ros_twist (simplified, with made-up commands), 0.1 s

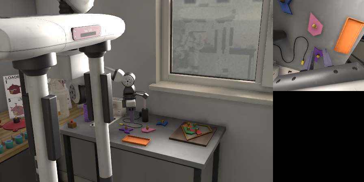R 592 -27 69, 2 -5 -100, -87 -50 1, 26. Base. Camera -652 -672 651, 86 42 -29, 44 -90 -2

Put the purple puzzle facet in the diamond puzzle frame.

twist: {linear: {x: -0.028, y: 0.094, z: -0.053}, angular: {x: 0.13, y: 0.10, z: 0.00}}
gripper: {position: 0.026}
cmd_vel: {linear: {x: 0.000, y: 0.000}, angular: {z: 0.00}}
